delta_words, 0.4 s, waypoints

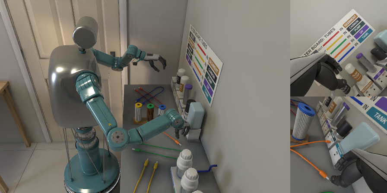R 230 848 822, 2 100 -2, 76 0 65, 28, tips 15 25 124, 21 68 125, 4 68 125. L 128 646 1230, 56 83 -3, -83 56 5, 27, tips 15 -25 125, 21 -67 125, 4 -68 125. Base. Camera 928, 2 58 81, 100 -3 0

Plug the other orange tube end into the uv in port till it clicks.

R left 11 down 66 away 13 ccw 1 close 1t500500500i500500500m500501500 L right 0 close 1t500500500i500500500m500501500
